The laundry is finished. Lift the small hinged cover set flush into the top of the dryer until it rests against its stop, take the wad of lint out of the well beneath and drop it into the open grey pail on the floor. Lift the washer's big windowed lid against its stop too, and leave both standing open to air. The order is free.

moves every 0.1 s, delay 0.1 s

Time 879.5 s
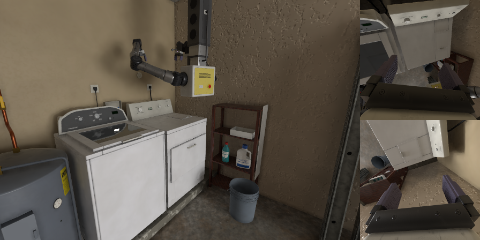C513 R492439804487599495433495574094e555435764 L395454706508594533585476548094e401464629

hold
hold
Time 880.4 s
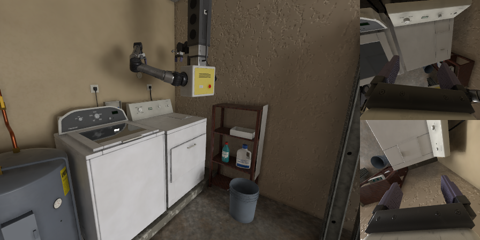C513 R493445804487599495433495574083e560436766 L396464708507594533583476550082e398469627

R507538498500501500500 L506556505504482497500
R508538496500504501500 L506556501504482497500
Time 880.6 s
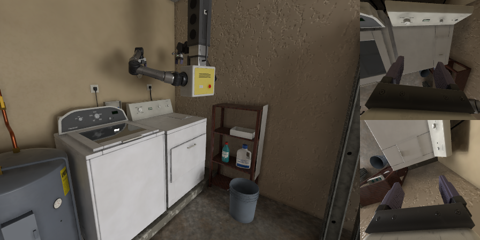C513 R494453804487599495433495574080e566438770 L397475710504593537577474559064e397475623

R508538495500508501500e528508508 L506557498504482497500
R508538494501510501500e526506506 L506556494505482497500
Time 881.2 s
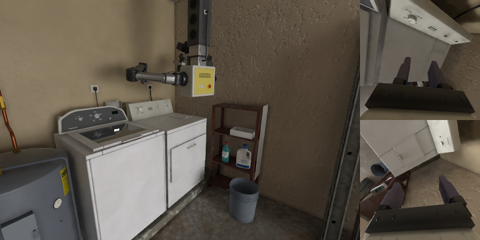C513 R499477800484599499447492585080e583444775 L401511706494589546546462580042e396490607

R508538490501511501500 L507550475506483495500
R508537489500510501500 L507547471507483495500
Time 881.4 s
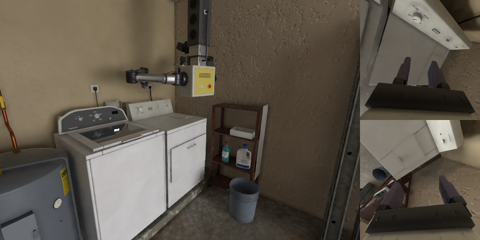C513 R501485798483599501455491589080e587446776 L403522702491587549535457583042e397495600

R508537489500510502500e516517508 L507545468507483495500
R509537488500511502500e515518508 L508543464507484495500
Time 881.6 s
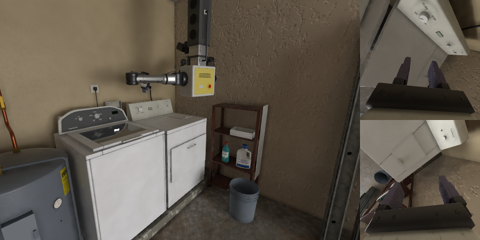C513 R502493796483598503462491592080e590448777 L404532696488585551523452585042e400498592

R509537488500511502500 L508541461507484494500
R508535488500511502500e512517507 L507538459508484494500
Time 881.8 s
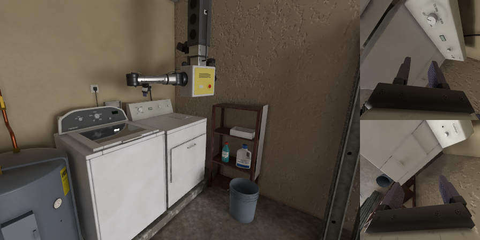C513 R504501793481598504469490595080e594452778 L406541689484583554511447584042e404500583

R508536487500511502500e511519508 L507536458508484494500
R508536487500510503500 L507534455508484494500
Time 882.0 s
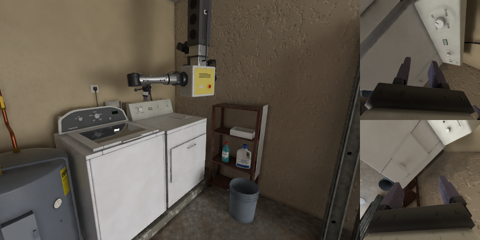C513 R506508791480598506477489597080e596455780 L407549680481580557498442581042e409500574

R508536487500510503500e508517506 L507531454508485494500
R508536486500511502500e507521508 L506530452509485493500e535491463
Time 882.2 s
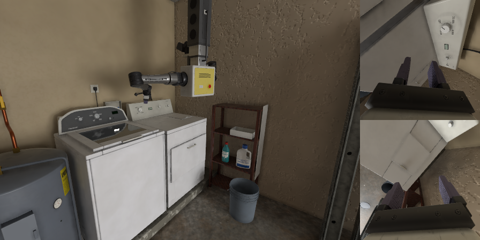C513 R507516788479597508485489598080e598458781 L408556671478578559487437577042e415499565

R507536486500511502500 L506528451509485493500e538494463
R508536486500511503500 L506525450509485493500
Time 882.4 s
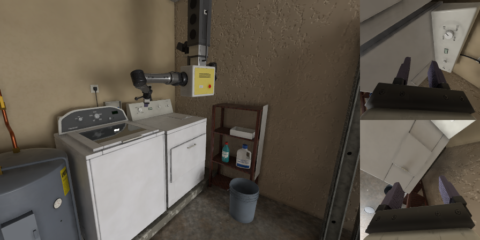C513 R509523785478597510493489599080e600463783 L410562661475575562475434571042e422496557

R508536486500510503500e505524507 L506524449509486493500
R508536486500510503500e505527508 L506522448510486493500
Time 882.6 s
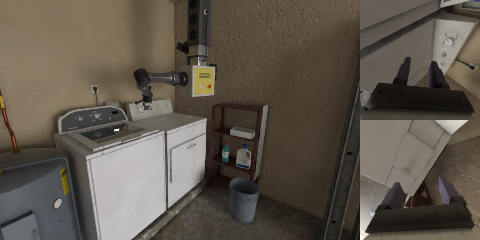C513 R511531782477597512501488599080e600466784 L411568651472572564465431563042e431496550

R508536486500511503500e501521506 L506521447509487493500
R508535485500511503500e499519505 L507521447506491495500
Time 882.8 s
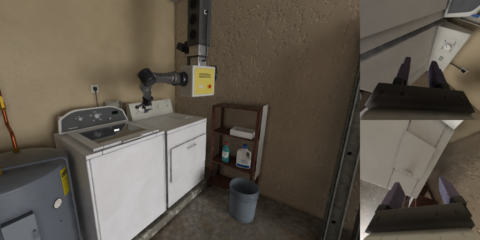C513 R512538779475596513508488599080e601472786 L412572640469569566455429554042e442497543

R507536485499510503500e500527506 L506520447503495498500
R507536485499510503500e499529506 L506518446501498499500
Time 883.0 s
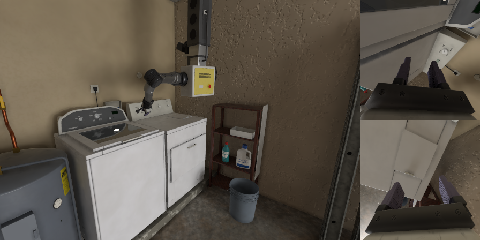C513 R514546776474595516517489598080e601476787 L414577629467567567448428546042e453497537

R508536485500511503500 L506517445
R507535485500511503500 L505516444
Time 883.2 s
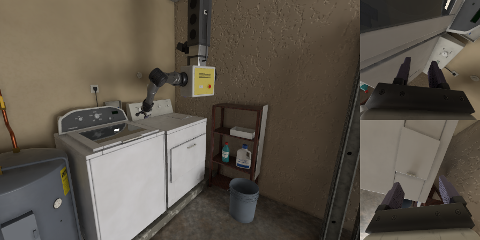C513 R515554773474595517524490597080e601482788 L415581618466566567447428545042e461495534

R507536485499510504500 L505516445
R506536486499510504500 L505515445
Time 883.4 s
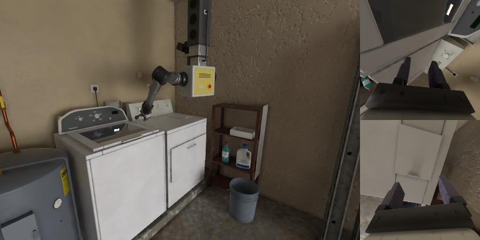C513 R517561770473594519532490594080e600487789 L416584606467566567447428545042e466492533

R507536486499510504500e494525503 L505514445
R506536486500510504500e493529502 L505513444e508498499
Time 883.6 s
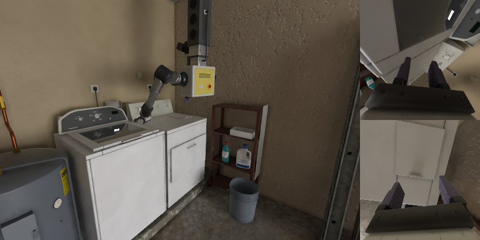C513 R518569767471594520539492592080e600493790 L417587595467566567447428545042e470491532

R506537486500510504500e498539499 L504514444e513503498
R505538487499510504500e500541498 L504514444e512508497
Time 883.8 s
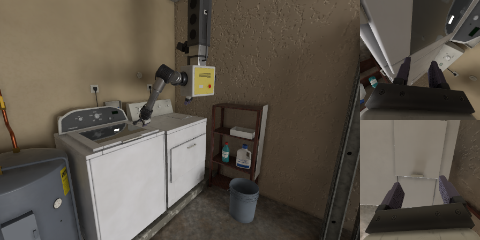C513 R520576764470593522546494589080e598499790 L418590583467566567447428545042e472490532

R505536489499510504500 L504514445e508511498
R502535491499510504500 L502515446e503513499
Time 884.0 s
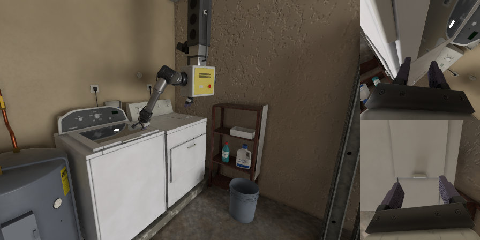C513 R521584761469592524553496585080e598508790 L419593571467566567447428545042e475492532

R501533493499509504500 L502517448
R500527496499507503500 L500519461
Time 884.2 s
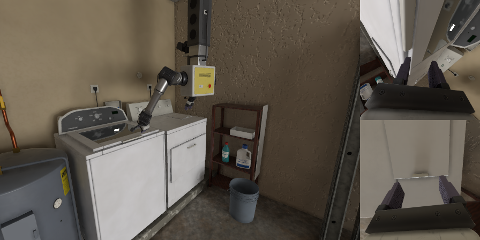C513 R521591759468591525559498581080e597514789 L420596559467566567447428545042e476495531

R499518499500504502500 L498518477e516534499
R499510501500502501500 L497513491e518526500
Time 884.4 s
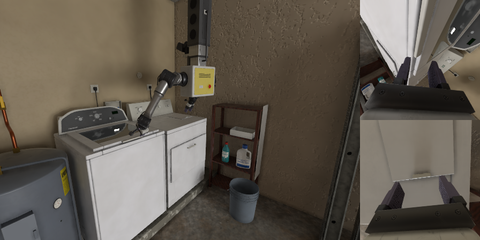C513 R521598758468591526563500578080e596519788 L420600550467566567447428545042e476499531

R501503501500501500500 Le508511500
R500500500
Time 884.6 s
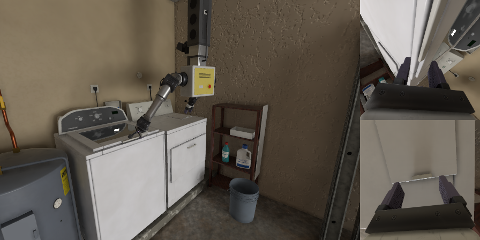C513 R521600758468591527564500576080e595521788 L419603548467566567447428544042e480506531

hold
hold
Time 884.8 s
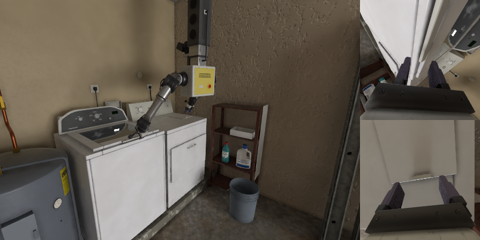C513 R521600758468591527565500576080e596521788 L419603548467566567447428545042e480506531

hold
R497509503 L495507507e499508501
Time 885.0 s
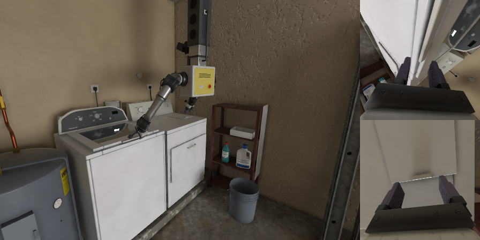C513 R521600758468591527565500576080e596521788 L419603548467566567447428545042e480506531

R494519506 L489514514500500499500e497519502
R492525508 L483514519e494519503
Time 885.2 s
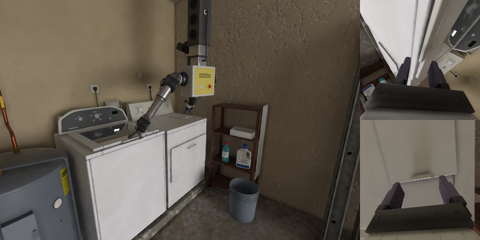C513 R521601759468591527565500576080e595522788 L419604548467567567447428545042e480507531

R491526508 L481509519499501499500e491514503
R492522506 L484504515
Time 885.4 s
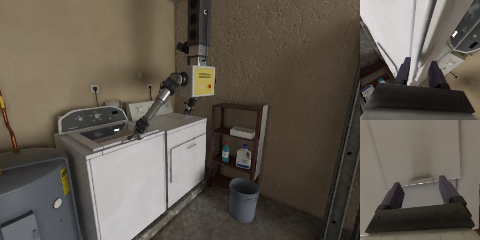C513 R519607761468591527565500576080e593524787 L415607553467566567446428545042e479512532

R494515504 L488502511
R498508502 L495501505
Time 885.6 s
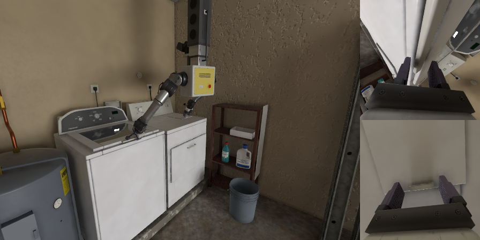C513 R517612762468591527565500576080e591527787 L411608556468567567446429546042e477513532

L498500502
hold
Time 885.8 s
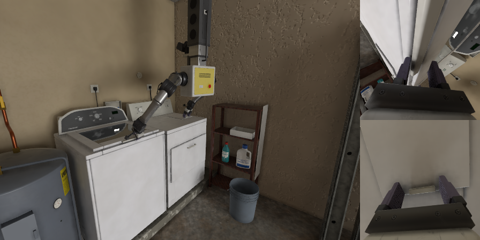C513 R517614762468591527565500576080e590528787 L410609557468567567446429546042e476514533

hold
R499499501500500500494 L497494502499499499500
